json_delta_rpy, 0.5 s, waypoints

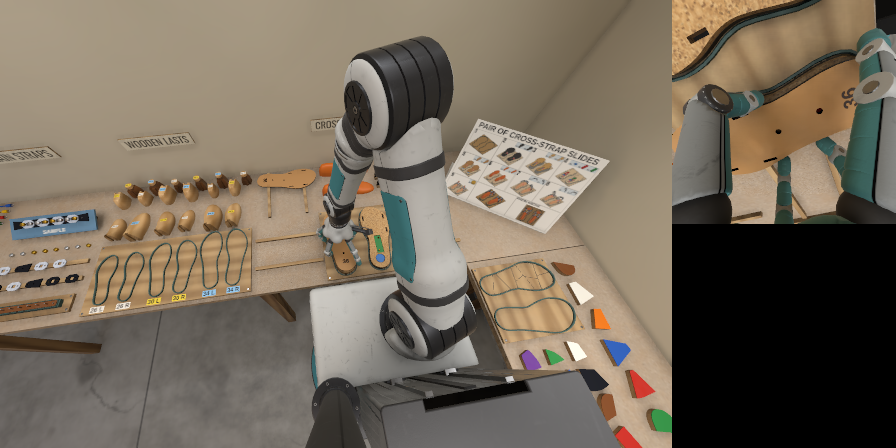R 387 112 48, 0 0 -100, -24 97 0, 83, tips 0 -48 147, 103 -34 137, 29 40 146, -29 41 146, -107 -35 134. Base. Camera 7 178 862, 49 -7 -87, -15 -99 0

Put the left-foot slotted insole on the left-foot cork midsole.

{"arm": {"position": {"x": -0.3, "y": -0.1, "z": -3.6}, "rotation": {"roll": -0.2, "pitch": -0.4, "yaw": -0.2}, "grip": 0.43, "thumb": {"thumb_x": 0.0, "thumb_y": 3.8, "thumb_z": -0.6}, "index": {"index_x": -0.3, "index_y": 0.4, "index_z": 0.3}, "middle": {"middle_x": -1.5, "middle_y": -2.8, "middle_z": -0.7}, "ring": {"ring_x": 1.2, "ring_y": -3.1, "ring_z": -0.2}, "little": {"little_x": -0.3, "little_y": -0.1, "little_z": -0.3}}, "base": {"forward": -0.2, "left": -0.2, "turn_left": 0.0}}
